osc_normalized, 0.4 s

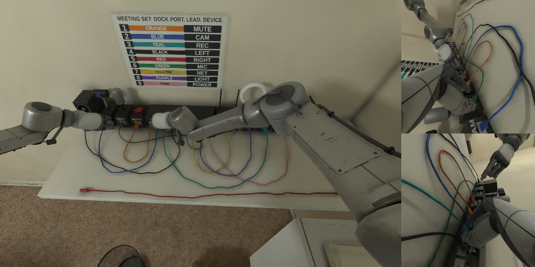R 730 168 44, 65 -2 -76, 9 99 5, 5, tips 16 36 134, 19 64 135, 7 49 67, -11 47 60. L 682 409 83, 64 -3 -76, 4 100 0, 12, tips 15 -31 134, 16 -71 135, 7 -47 80, -11 -43 72. Base. Head 0 47. Camera 131 3 632, 68 0 -73, 0 -100 0

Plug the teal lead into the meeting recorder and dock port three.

[-0.045, 0.011, 0.020, 0.000, 0.000, 0.000, 0.89, -0.013, -0.126, 0.038, -0.012, 0.120, 0.044, 0.000, 0.000, 0.000, 0.000, 0.000, 0.000, -0.100, 0.007, 0.010, -0.002, 0.005, 0.164, 0.92, -0.001, -0.029, -0.012, 0.004, 0.036, -0.009, 0.000, -0.005, 0.001, 0.000, 0.000, -0.007, 0.002, 0.000, 0.000, 0.000, 0.000]
